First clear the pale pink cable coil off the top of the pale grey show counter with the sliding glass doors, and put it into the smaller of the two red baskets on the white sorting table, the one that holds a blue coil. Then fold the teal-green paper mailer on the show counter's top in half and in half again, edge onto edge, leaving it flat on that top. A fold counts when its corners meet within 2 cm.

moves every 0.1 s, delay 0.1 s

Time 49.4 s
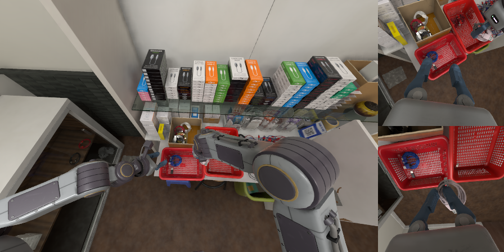C561 R512655290499600500600501510008e540553256 L471637284545577546571500430034e396578233 E494560

R469556505502500504500e483550518
R471557505502500504500e487555517
R474557504502500503500e490559514
R480556503502500503500e491557509
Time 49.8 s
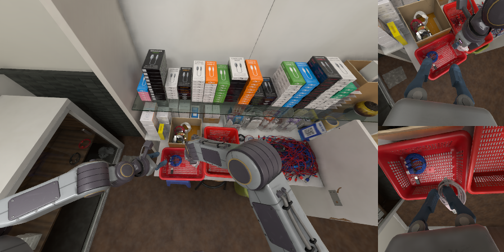C561 R502675292495600501599505510008e534570262 L471637284545577546571500430034e396578233 E494560

R486556502e494558506
R492555501e494557501
R497554500
R499548500
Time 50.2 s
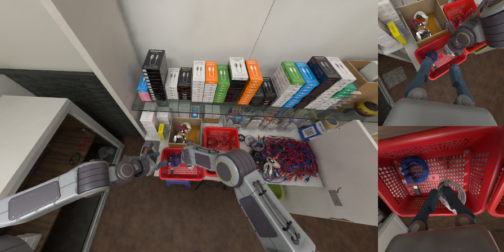C561 R497696293493600502599507510008e530595264 L471638284545577546571500430034e396578233 E494560

R500540500
R500532500
R500524500501500500518
R501515500
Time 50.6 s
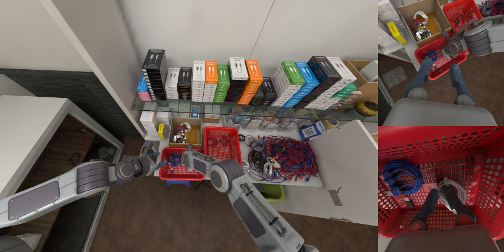C561 R497708293493600502599507510008e529607261 L471637284545577546571500430034e396578233 E494560

hold
hold
hold
hold
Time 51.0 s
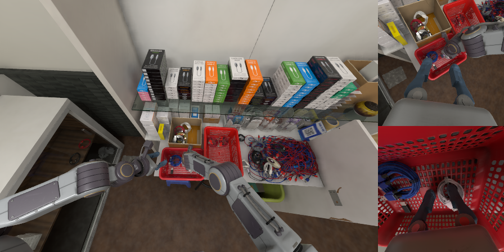C561 R497710293493600503599506510026e529609260 L471637284545577546571500430034e396578233 E494560

hold
hold
R500488500
R500474500
R500456501
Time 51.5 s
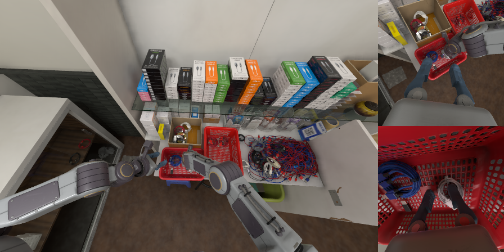C561 R497708292493600503599507510026e529608261 L471637284545577546571500430034e396578233 E494560

R500445501
R501438500498502501500
R502438500496505501500
R505446500493510502500
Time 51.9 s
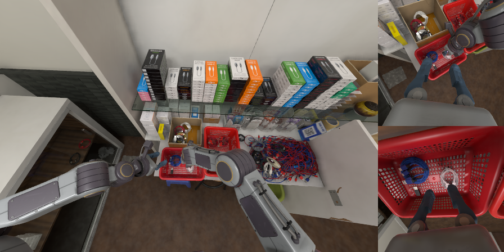C561 R497689293493600503599507508026e531591265 L471637284545577546571500430034e396578233 E494560

R507456501491515503500
R508467501489518504500
R508475501488519505500
R509480501488520505500
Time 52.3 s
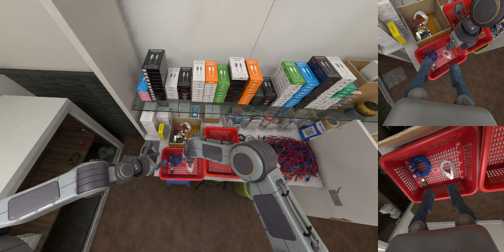C561 R500675293488599494599511490026e538578266 L471637284545577546571500430034e396578233 E494560

R509483501489520504503
R508485501489519504503
R508487502489519504500
R508488502489519505500
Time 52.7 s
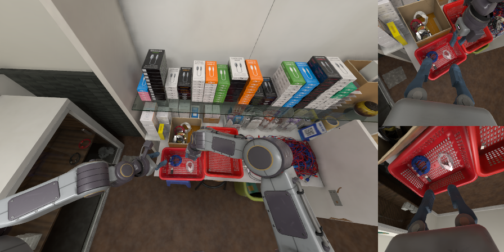C561 R503668293479597484592513463029e548576268 L471637284545577546571500430034e396578233 E494560

R509489502489520505500
R508490502489519505500
R508491502489519504500
R508491502488519504500
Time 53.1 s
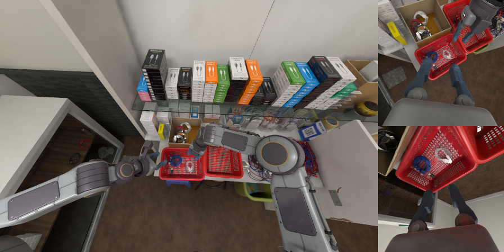C561 R505665294471593478582512444029e555576269 L471637284545577546571500430034e396578233 E494560

R508491502488520505500
R509490502487523506500
R511489503485526506500
R513487504482531507500
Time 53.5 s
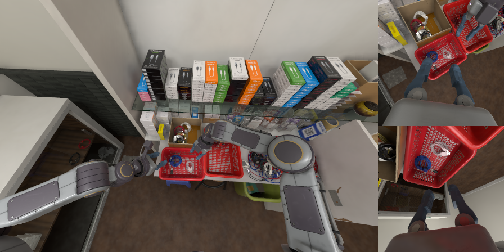C561 R509661295457586473560506421029e566579269 L471637284545577546571500430034e396578233 E494560

R515485504480535508503
R516483505479538509500
R517483506478540509500
R517482507477540509500
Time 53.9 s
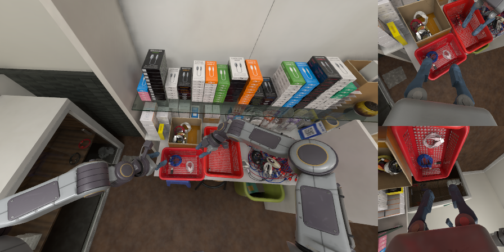C561 R513656296440576476527491404032e577582267 L471637284545577546571500430034e396578233 E494560

R518482507477540510500
R518483507477540510500
R518483507478540509500
R517484507479538509500
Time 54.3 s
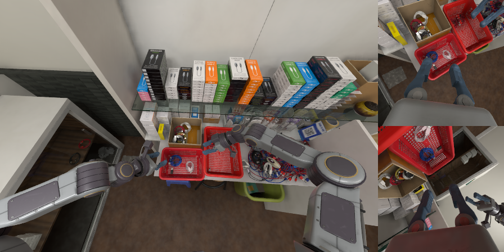C561 R520650299424564490482465408032e593588260 L471637284545577546571500430034e396578233 E494560

R516485507481534508503
R514488506483529507500
R512490505486525506500
R509492504489519505500
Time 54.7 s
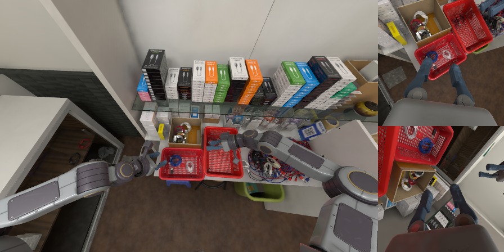C561 R525645301418557509454444432035e604591251 L471637284545577546571500430034e396578233 E494560

R506494503492514504500
R503497502495508502500
R501499501498504501500
R500499500
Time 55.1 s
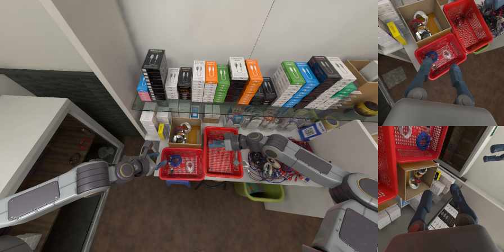C561 R527643302418554517446436445035e608592247 L471637284545577546571500430034e396578233 E494560

hold
hold
R500500500
B501503503
B503512510
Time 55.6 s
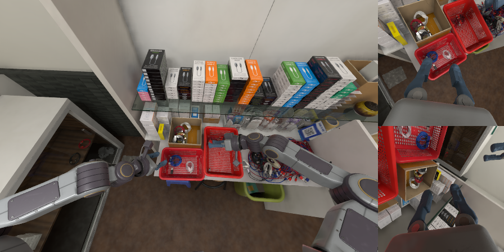C561 R527643302418554517446436445035e608592247 L470637284545577546571500430034e395578233 E494560

B505524520
B507537529
B509547538
B511554544
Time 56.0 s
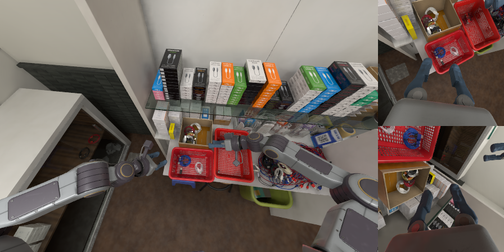C560 R524642308418554516447436445035e609591252 L468636290545577546572500431034e396576239 E494560

B512559548
B512561550
B512560550
B511556547
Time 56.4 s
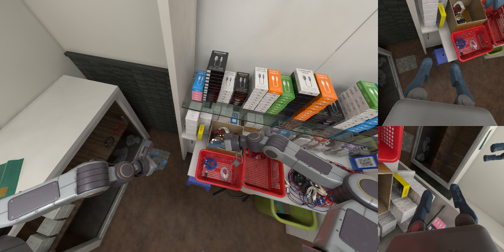C560 R521645306417554515448436444035e609594250 L465639286544577547573500431034e396579235 E494560

B510550541
B508542534
B506531526
B504518516
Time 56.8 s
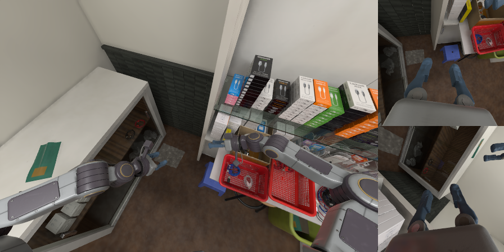C561 R523642305417554516447436445035e608591250 L467636286544577547572500431034e395577235 E494560

B502507507
B504507507
B510516515
B518528527
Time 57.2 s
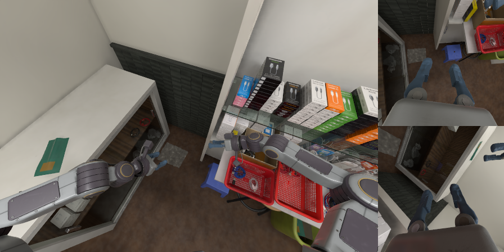C560 R527643305418554517446436445035e609592250 L471637287545576546572500430034e396577236 E494560

B524538537
B528546545
B530551550
B532554552
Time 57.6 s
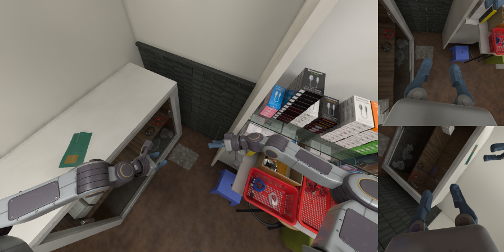C561 R519643308417554513449436443035e603592257 L464637288543577548574500433034e391577233 E494560

B532553551
B530550549
B526545544
B522537537
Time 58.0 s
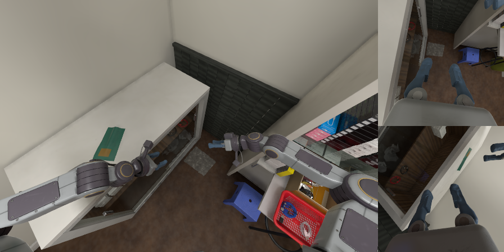C560 R520642307417554515448436444035e607591251 L464636287544577547573500432034e394576234 E494560

B517527527
B510517517
B504507507
B506505507
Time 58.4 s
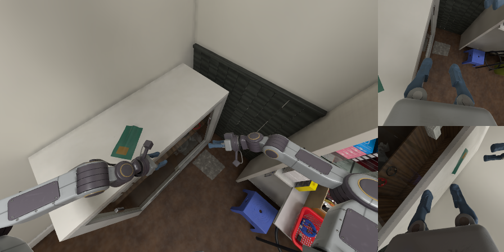C560 R530642308418554517447436445035e613591253 L474636289545577546571500430034e400577238 E494560

B515510515
B527520527
B536528537
B542534545
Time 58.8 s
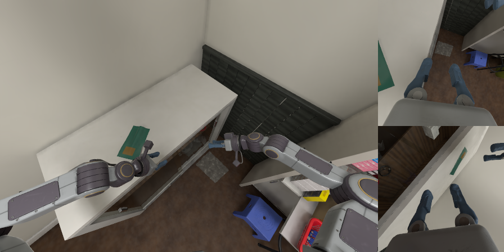C561 R526640310417554514448436444035e611589255 L470634290543577547574500432034e399574236 E494560

B546537549
B548539551
B548539551
B545536548
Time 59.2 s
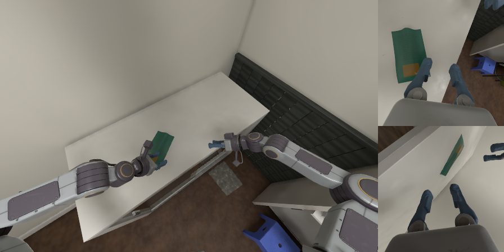C560 R528643308417554516447436445035e613593250 L471638289544576547572500431034e400578236 E494560

B540532543
B533526536
B525519526
B515511516
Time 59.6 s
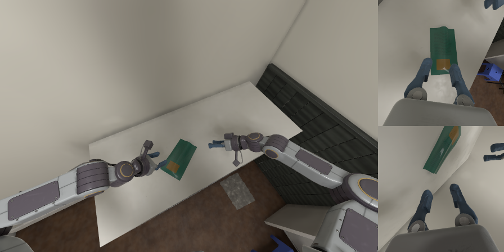C560 R520640308417554516447436445035e604589252 L464634290544577547572500431034e392574237 E494560

hold
hold
hold
hold
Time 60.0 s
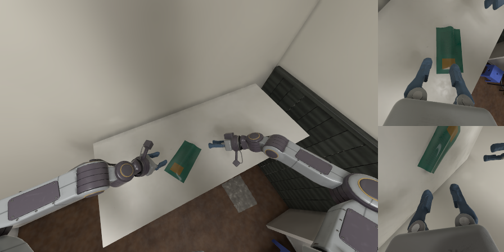C561 R527640304417554515447436444035e609589251 L471634285544577547573500431034e397575232 E494560

hold
hold
R492507506498497501500 L510509503503497498495
R483515513496494503500 L520519507506494495487
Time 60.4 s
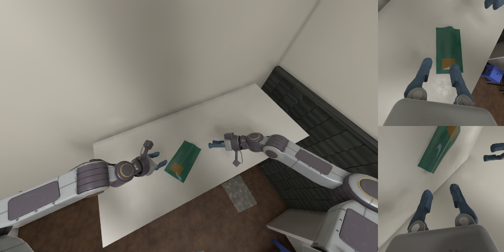C561 R527640304417554515448436444035e609589251 L471634285544576547573500431034e397574232 E494560

R473525522494490505500 L532532511510491492500
R467532527492487506500 L540539513512488490480
R463537529491486507500 L544545513514486489500
R463538526491487507500 L543547513514486489493
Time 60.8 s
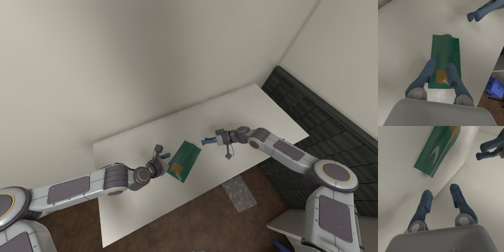C561 R517649312413550500458428444035e598593261 L482645289545566560580501440014e402582240 E494560

R470536515491491507500 L532549510511489492500
R478531504492495506500 L519549506508493495500
R488521499 L509541503505496497500
R495511499 L503532501
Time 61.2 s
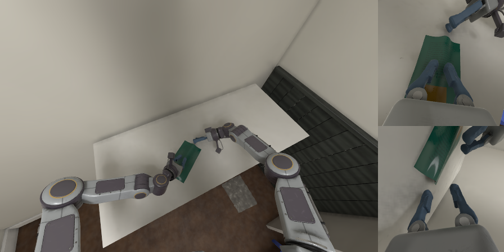C561 R507661316410542486470420448035e575605269 L493662293542555572586500449011e412601247 E494560

L501519501
hold
R500501500
hold
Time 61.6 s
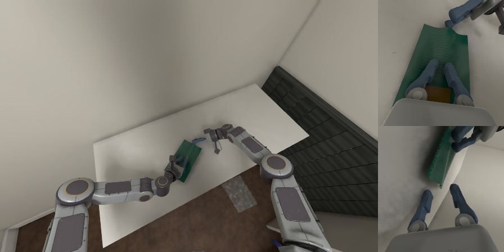C561 R507662316410541485471419449035e572607269 L493667293542552574587500450011e416607247 E494560

hold
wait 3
R496501493
R492502486
R488503480
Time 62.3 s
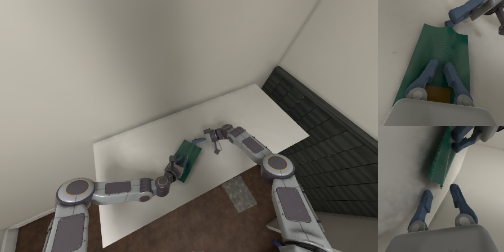C560 R506662316410542486471419449035e572607269 L493667293543552574587500450011e416607247 E494560

R488503479499500500465
R491503483
hold
hold
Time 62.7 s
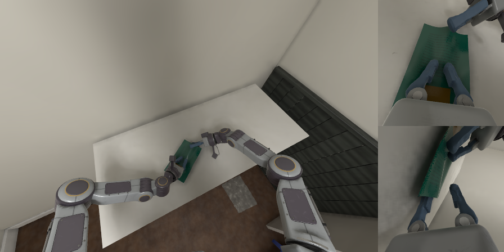C560 R503663310410542486470419449029e577607268 L493667293543552574587500450011e416607247 E494560

hold
hold
hold
hold
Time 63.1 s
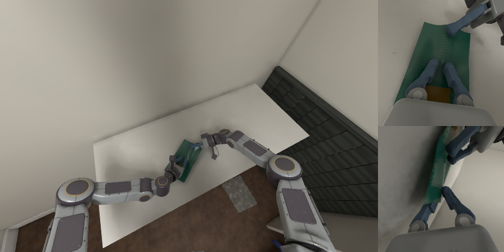C561 R503663309410542485471419449002e577607268 L493667293543552574587500450011e416607247 E494560

hold
hold
hold
hold
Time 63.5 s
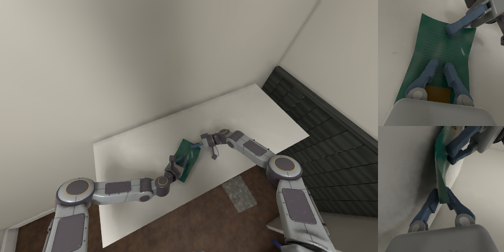C561 R503663309410542485471419449001e577607268 L493667293543552574587500450011e416607247 E494560

hold
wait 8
R498495497504500498500
R496490493509500495500
R494484489513500492500
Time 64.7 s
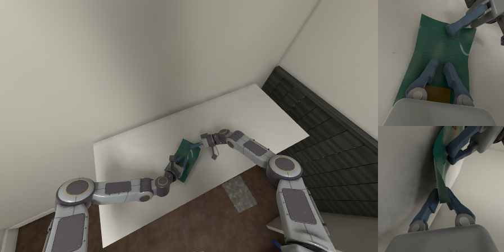C561 R503662309410542486470420448001e578606268 L493667293543552574587500450011e416607247 E494560

R493482486516500490500
R492482486518501490500
R493483486519501491500
R493485487519502493500
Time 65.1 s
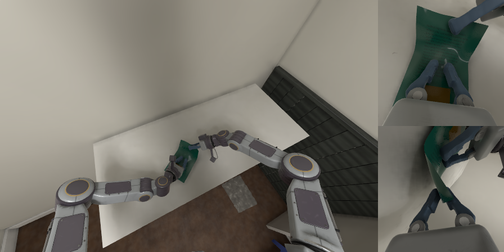C560 R500657305415553495462434435001e585599267 L493667293543552574587500450011e416607247 E494560

R493488488519502495500
R494491489520503496500
R494492490520503498500
R494493490521504500500
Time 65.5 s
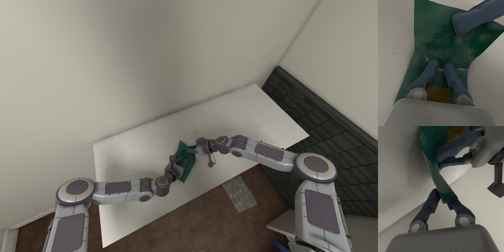C561 R498652301420558513456456422001e590594265 L493667293543552574587500450011e416607247 E494560

R494494491521504502500
R494496491520503503500
R494496492520503504500
R494496492520503505500
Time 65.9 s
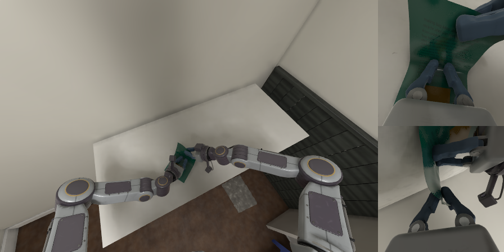C561 R496650298419551529453475415001e593596264 L493667293542552574587500450011e416607247 E494560

R494496492520503506500
R495496493520503507500
R495495493520502508500
R496495494518502508500
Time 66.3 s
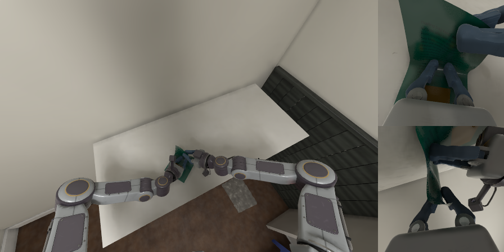C561 R494649295418538542452492413001e594603261 L493666293542552574587500450011e416607247 E494560

R496495495515502507500
R498496497510501505500
hold
hold
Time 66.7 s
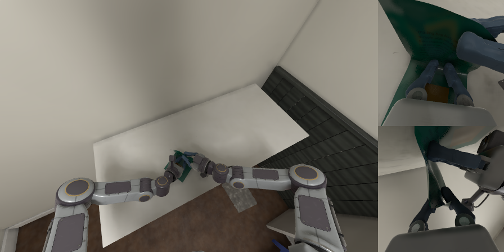C561 R493649293417527549450502413001e593608260 L493666293542552574587500451011e416607247 E494560

hold
hold
hold
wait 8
R500499500 L495497496
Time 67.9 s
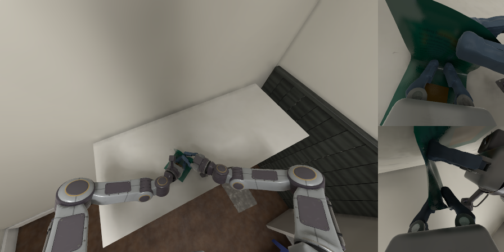C561 R493649293416525549450503413001e593608260 L493666293543552574587500450011e416607247 E494560

R500500499 L488490491
R500502499 L474488486499502501500
L462490483499503501500
L456495482500504500500
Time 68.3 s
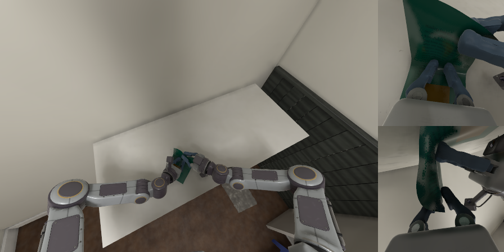C561 R493648293416524549451503413001e593608260 L489664291543553573586500450011e411605245 E494560

L458501483500504500500
R500501500 L469510487
L482516492
L492514496
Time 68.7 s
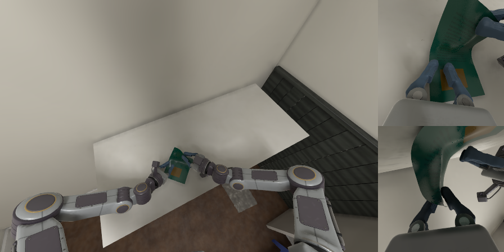C561 R493649293416524549451503413001e593609260 L476664285546553571584500446011e400601236 E494560

hold
hold
L499504499
hold
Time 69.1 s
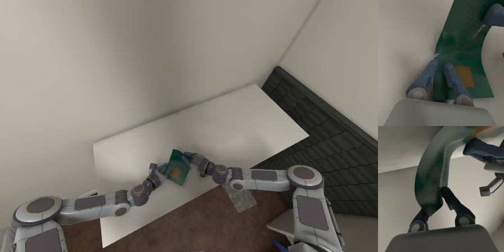C561 R493649293416524549450503413001e593609260 L474667284546552572584500446011e399603235 E494560

hold
hold
hold
R500500499
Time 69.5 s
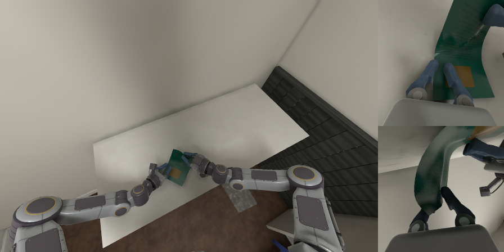C561 R493649293416524549450503413001e593609260 L474667284546552572584500446011e399603235 E494560

hold
hold
hold
hold
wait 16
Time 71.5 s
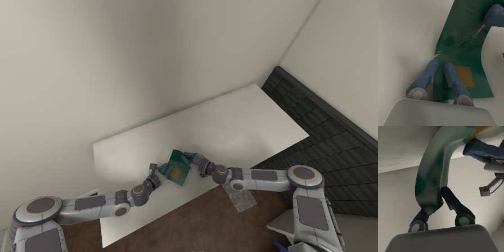C561 R493649293416524549450503413001e593609260 L474667284546552572584500446011e399603234 E494560

hold
R500500499
hold
hold
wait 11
